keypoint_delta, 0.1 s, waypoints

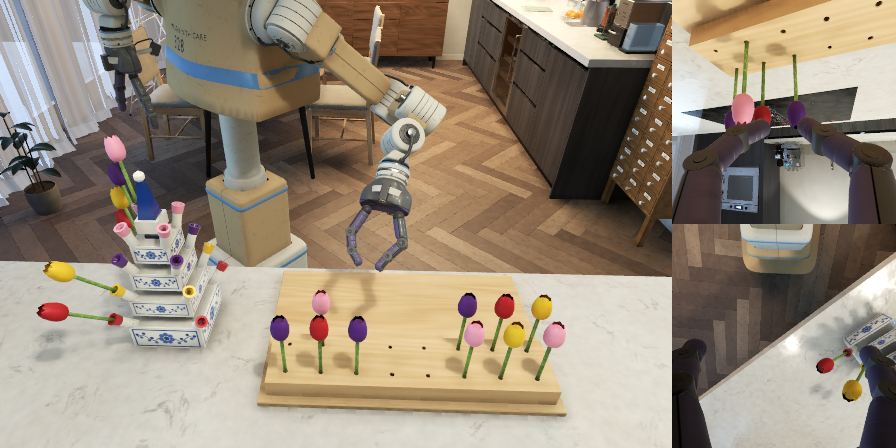R -441 374 963, 0 100 0, 73 0 -69, 126, tips 0 -74 146, 0 74 147. L 57 508 616, -28 64 -71, 94 2 -35, 22, tips 0 20 146, 0 -19 147. Base. Camera 714, 0 57 82, 100 0 0

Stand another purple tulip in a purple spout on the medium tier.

R500500500500500499500500499 L555527498567505506553506480i500499500 B501500500
